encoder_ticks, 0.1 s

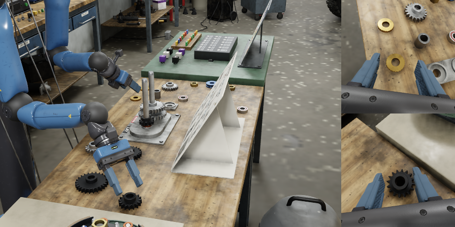R joints 15 1 103 -19 -61 -154, 557 -411 55, 57 -45 -68, -62 -79 0, 54. L joints -32 -22 126 -48 -106 -94, 326 251 65, 29 67 -68, 92 -40 0, 66. Torso joints 683. Base. Camera 941 -1332 734, -25 87 -43, 96 26 -2
2220,2062,3220,1831,1352,293,54,1681,1793,3486,1497,845,975,66,683,0,0,2048

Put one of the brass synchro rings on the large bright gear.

2223,2068,3188,1829,1380,300,54,1681,1792,3486,1497,845,976,66,683,0,0,2048
